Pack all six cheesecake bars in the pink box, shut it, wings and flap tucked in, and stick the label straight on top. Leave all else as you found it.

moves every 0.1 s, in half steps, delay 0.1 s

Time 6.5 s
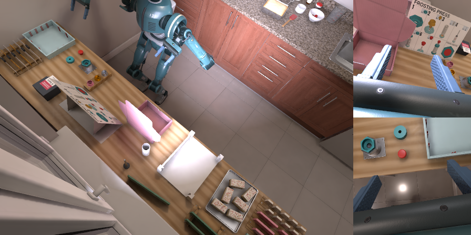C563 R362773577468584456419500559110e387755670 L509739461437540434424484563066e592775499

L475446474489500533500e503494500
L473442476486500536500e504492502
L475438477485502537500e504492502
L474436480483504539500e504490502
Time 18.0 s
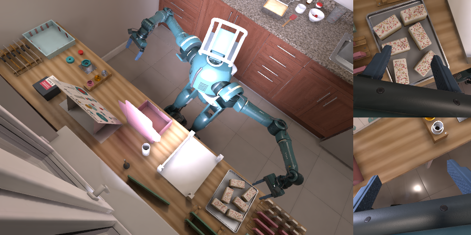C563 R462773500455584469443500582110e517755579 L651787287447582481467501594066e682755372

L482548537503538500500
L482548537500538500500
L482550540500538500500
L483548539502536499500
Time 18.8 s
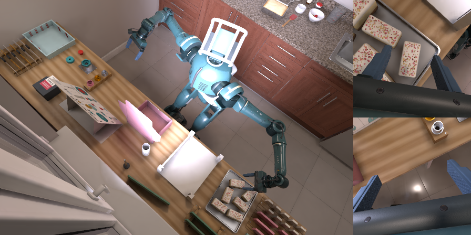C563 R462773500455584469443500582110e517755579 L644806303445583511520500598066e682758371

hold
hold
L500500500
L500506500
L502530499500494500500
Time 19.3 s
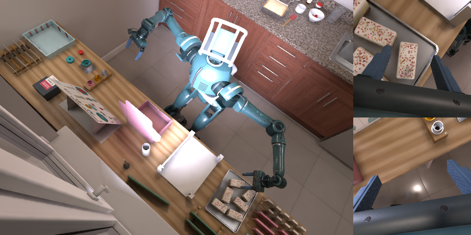C563 R462773500455584469443500582110e517755579 L643808304446583513524500597066e682759371

L503558497500486500500e505514509
L503580500500486500500e504520507
L503588500500492500497e497520500
L503576500500496500497
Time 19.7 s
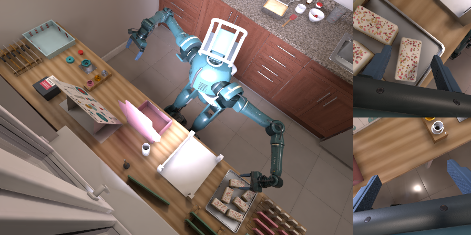C563 R462773500455584469443500582110e517755579 L644819304445583510517500598066e682761372

L502554499500498500497
L500526500
L500508500500500500497
hold
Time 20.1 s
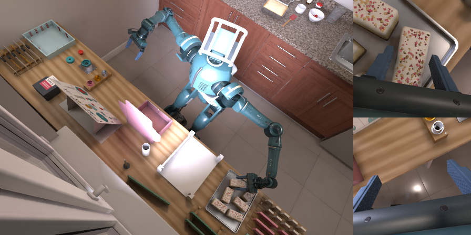C563 R462773500455584469443500582110e517754579 L644831304445583509516500599060e681763371

L500500500500500500497
hold
L500502500500500500497
hold
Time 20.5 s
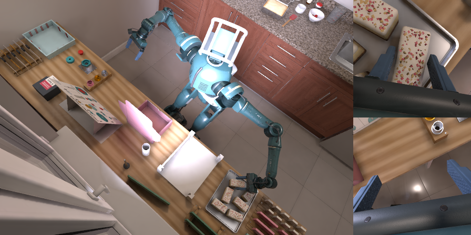C563 R462773500455584469443500582110e517754579 L644831304445583509516500599054e681763370

L500500500500500500497
hold
L500500500500500500497
hold
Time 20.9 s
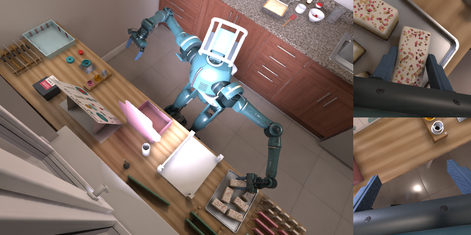C563 R462773500455584469443500582110e517754579 L644831304445583509516500599048e681763370

L500500500500500500497
hold
L500500500500500500497
hold
L500500500500500500497
L500500500500500500497
L500500500500500500497
L500496500500500500497
L500470500500500500497
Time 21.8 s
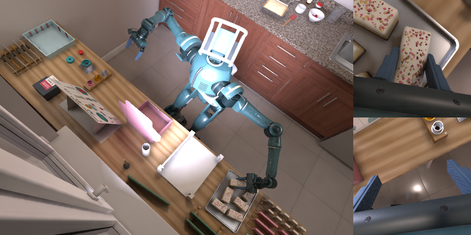C563 R462773500455584469443500582110e517754579 L644831304445583509516500599043e681763370

L498440501500500500497
L494414502500500500497
L485402508499498498497
L459414523499494498497e519486528
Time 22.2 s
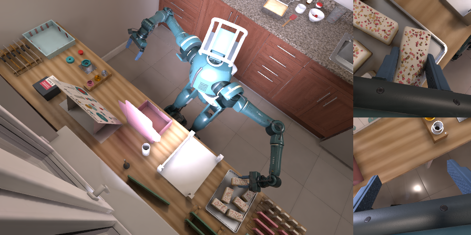C563 R462773500455584469443500582110e517754579 L643815305445583508515500599043e683759374

L429440538502490499497e518496530
L410462547502486499497
L403474550500484500497
L401482554502484499497
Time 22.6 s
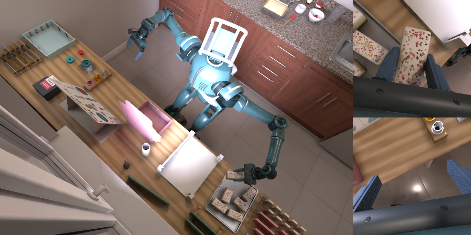C563 R462773500455584469443500582110e517755579 L628806312446584504507500600043e686758378

L400482553502486499497e504494505
L402482552502486499497
L404482552500484500497
L403482553500484500497
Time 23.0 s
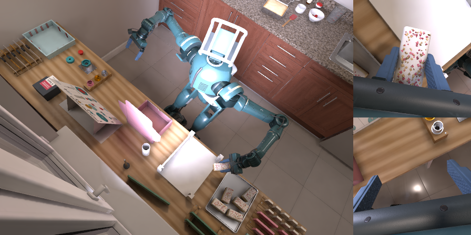C563 R462773500455584469443500582110e517755579 L608802323447585498496499600043e687756380

L403482553502486499497
L404482552502486499497e470496454
L403482553502484499497e461504444
L402482552500484500497
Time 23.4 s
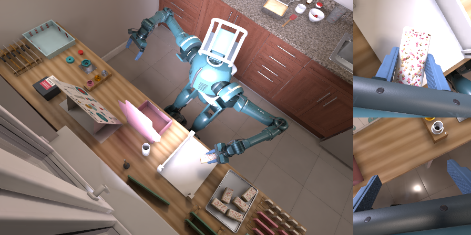C563 R462773500455584469443500582110e517755579 L587798334449586493485499599043e683753373

L404484552500484500497
L404488555502484499500
L404490555502484499500
L404494555500484500500
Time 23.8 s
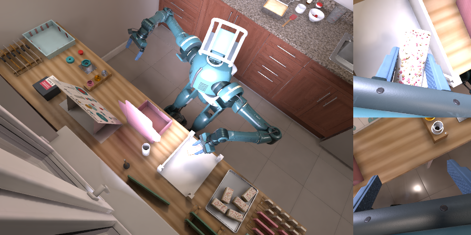C563 R462773500455584469443500582110e517755579 L566795346451586487474500597043e670754359

L406498556498482501500
L408504559500482503500
L407510563501482502500e359514448
L408516562501482502500
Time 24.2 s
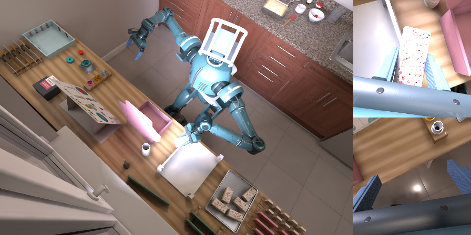C563 R462773500455584469443500582110e517755579 L546795358453586481462500593043e645758344

L410516561500480503500
L411518562500480503500
L412520564500482503500
L412520564500482503500
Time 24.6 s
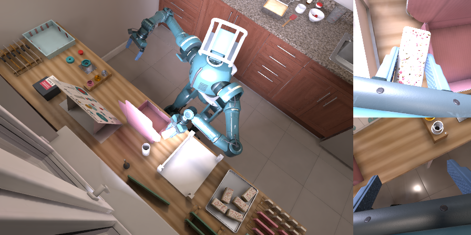C563 R462773500455584469443500582110e517755579 L525800373456585473448500585043e606763340

L411520562500482503500e366510538
L409520563498482501500
L409518563497482503500
L411518565498482504500
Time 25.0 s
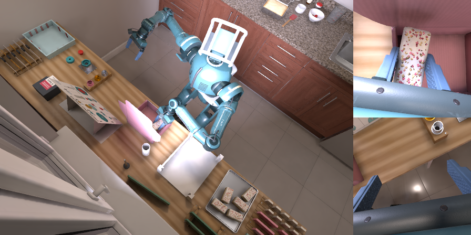C563 R462773500455584469443500582110e517755579 L508804384458585467438501579043e585764347

L412520564500482503500
L411520565500482503500
L414518562500482503500
L430516551500486503500
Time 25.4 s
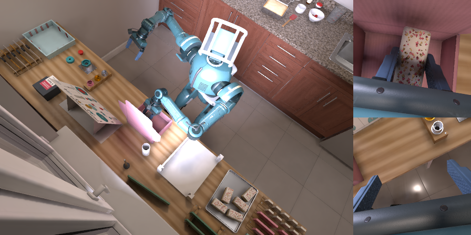C563 R462773500455584469443500582110e517755579 L489808398462583460428500569043e563767363

L449512536498490501500
L473506518
hold
hold
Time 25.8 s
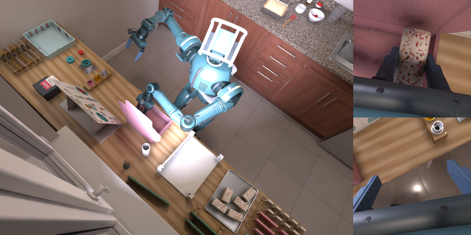C563 R462773500455584469443500582110e517755579 L480810404464583457424500565043e553768375

hold
L495520494
L491540489
L491556489
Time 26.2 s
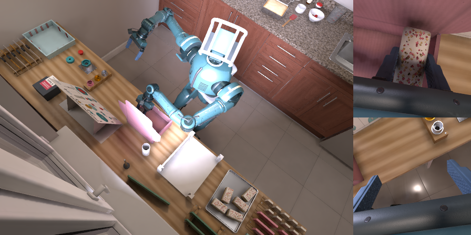C563 R462773500455584469443500582110e517755579 L479814403464583457424500565043e554770375

L493562492
L496564495
L497560497
L496542495
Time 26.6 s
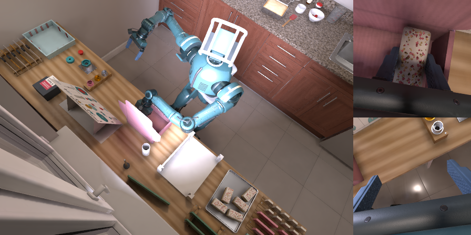C563 R462773500455584469443500582110e517755579 L478826402464583457424500565043e555775376

L495526494502500499510
L496510495500500500509
hold
hold
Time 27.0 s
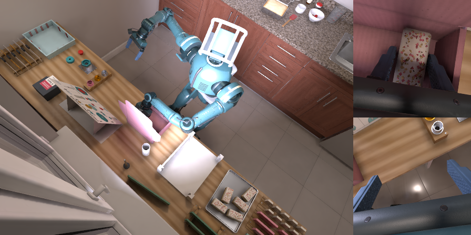C563 R462773500455584469443500582110e517755579 L478831401464583457424500565052e555778377

hold
hold
L503474500
L505446503
L511420506
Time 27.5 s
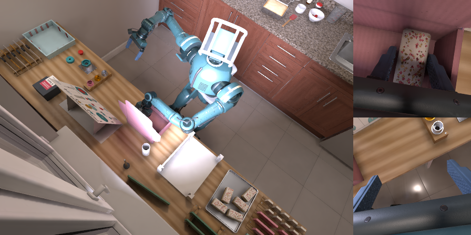C563 R462773500455584469443500582110e517755579 L478827401464583457424500565052e555777377

L521414503502500499514
L548432479502502499500
L573464452502504499500
L587484435502506499500
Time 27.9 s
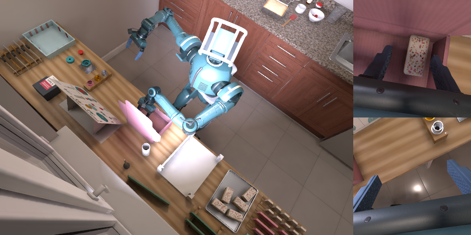C563 R462773500455584469443500582110e517755579 L487812397463583459425500566066e560770367

L588492431502506499500e583490419
L590498432500506497500
L588498434502506496500
L588498431502506496500
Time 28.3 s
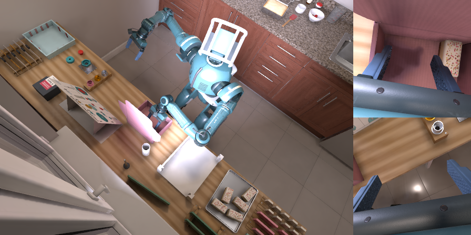C563 R462773500455584469443500582110e517755579 L506810383462584461428500570066e579768351

L588498431503506497500
L588498434502506499500
L590496432500506497500
L587496432500506497500e628480476
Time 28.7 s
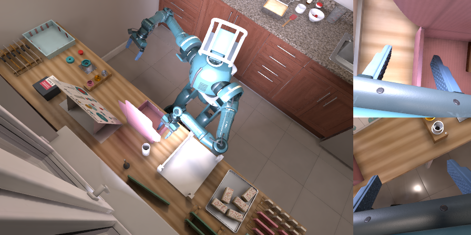C563 R462773500455584469443500582110e517755579 L524810369462585464432500573066e603767341

L587496432502506496500
L587496435
L587498435503504497500
L588498434502506499500
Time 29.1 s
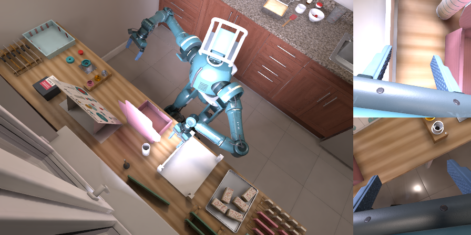C563 R462773500455584469443500582110e517754579 L543809355462586467434500575066e631762340

L589496435500506497500
L590496439
L592498441502502499500
L592498444
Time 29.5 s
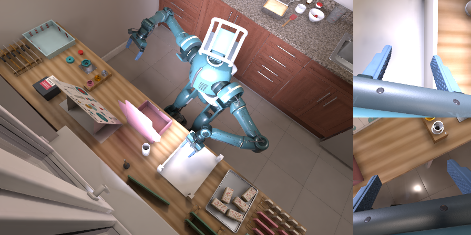C563 R462773500455584469443500582110e517754579 L559808343462587469437500577066e651759346

L596498443e596478570
L596498445499500498500e585486572
L596500445e572486573
L596500445
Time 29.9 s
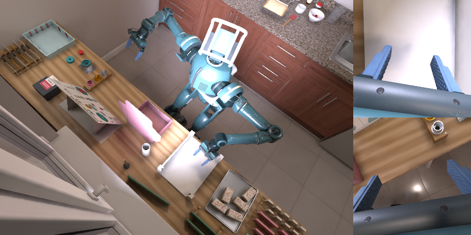C563 R462773500455584469443500582110e517755579 L582808330462587469437500578066e676753364

L599500446
L597498447
L597500447
L597500447500498500500e528502547
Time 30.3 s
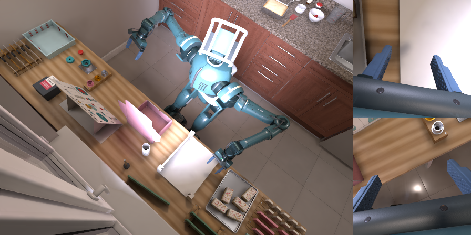C563 R462773500455584469443500582110e517755579 L600808320462587469437500578066e683750375

Re500500500 L596500445
L596500445
L597500447499500498500
L599496446
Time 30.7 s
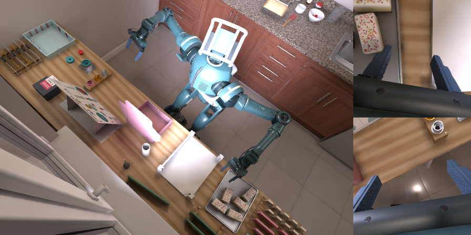C563 R462773500455584469443500582110e517755579 L623808307461587469436499577066e689752384

L599498446
L597500447
L597500447499498498500e496514490
L599498446e494522484
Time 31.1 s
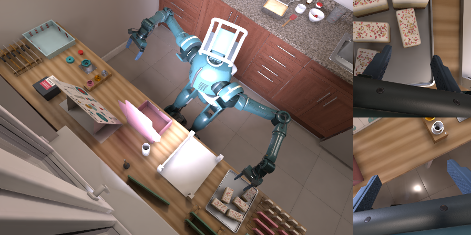C563 R462773500455584469443500582110e517755579 L641808297461587469436500577066e689753384

L593498448
L577500457
L554500471
L529500485
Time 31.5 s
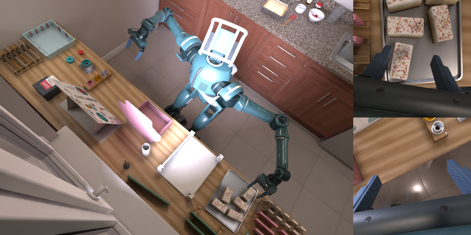C563 R462773500455584469443500582110e517755579 L659808288462587468436500577066e687756380

L510500494
hold
hold
L504530505
L507562508
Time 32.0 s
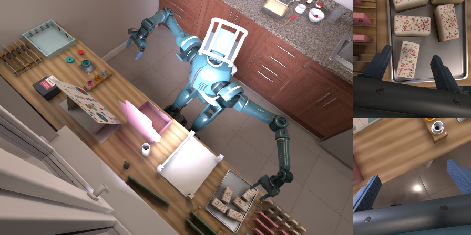C563 R462773500455584469443500582110e517755579 L661808286462587468436500577066e686757379

L505586506
L504590505500500503497e497530500
L500574503e496530498
L501554502500498500497
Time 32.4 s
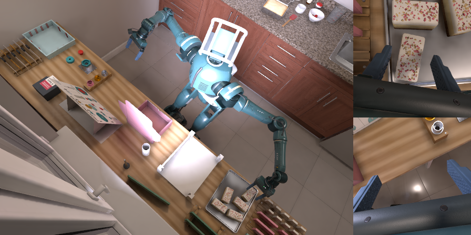C563 R462773500455584469443500582110e517755579 L663826288461587468436500577063e686762378

L500528500
L501510502500500500497
L500500500
L500500500500500500497
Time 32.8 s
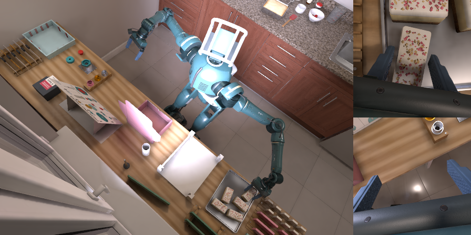C563 R462773500455584469443500582110e517755579 L662831288462587468436500576057e685763378

hold
L500500500500500500497
hold
L500500500500500500497
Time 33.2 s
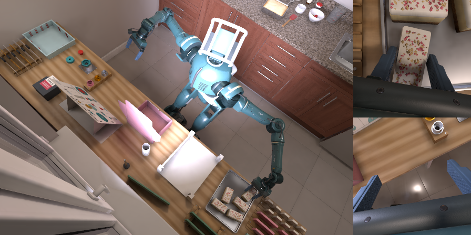C563 R462773500455584469443500582110e517755579 L662831288462587468436500576051e685763378

hold
L500500500500500500497
hold
L500500500500500500497
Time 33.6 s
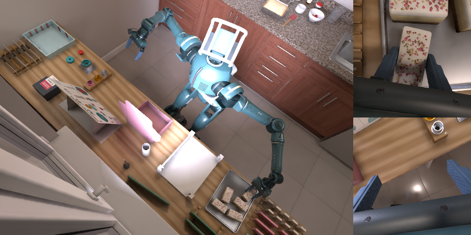C563 R462773500455584469443500582110e517755579 L662831288462586468436500576045e685763378

hold
L500500500500500500497
hold
L500502500500500500497
L500502500500500500497
L500502500500500500497
L500496500500500500497
L500472500500500500497
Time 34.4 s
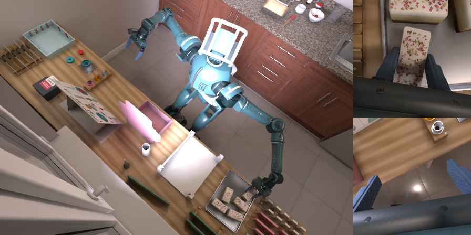C563 R462773500455584469443500582110e517755579 L662831288461586468436500576043e685763378

L500440500499500498497
L493410504499500498497
L482398510500500500497e511472519
L453414525500500500497e511472525
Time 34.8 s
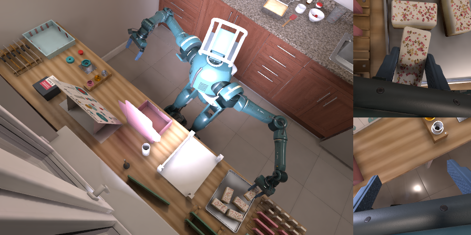C563 R462773500455584469443500582110e517755579 L661814289462587468435500576043e687757381

L425444542502500499497e512478526
L406468553502500499497
L401480557500500500497
L401486557501500502497
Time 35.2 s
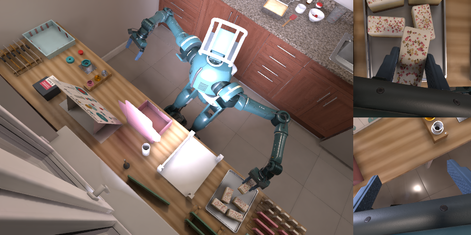C563 R462773500455584469443500582110e517755579 L646806297463587468435501576043e689754385

L398484557503500500497
L397486558503500500497e497482497
L398486560502500499497e494492487
L400484559500500500497
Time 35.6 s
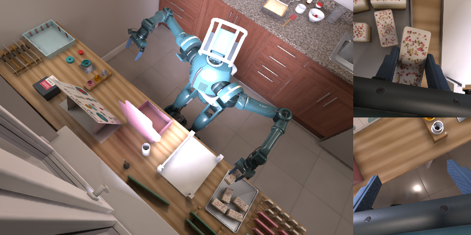C563 R462773500455584469443500582110e517755579 L622803311464588469435500576043e689748386

L401484554501500502497
L401486557503500500500
L401486557
L401486557e463510439
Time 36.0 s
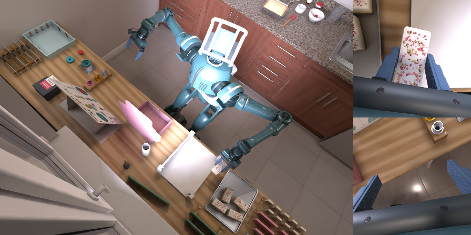C563 R462773500455584469443500582110e517754579 L604800321464588469435500576043e687747380

L401486557e456520432
L401484557503500500500
L403484556
L401488557
